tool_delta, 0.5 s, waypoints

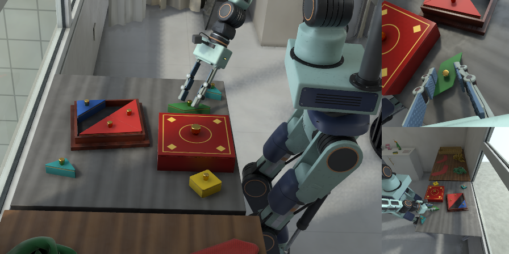R 60 887 1476, -39 82 -42, -73 0 68, 42. Camera 943, 4 56 83, 100 -7 0

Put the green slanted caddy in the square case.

R500500501501500500460
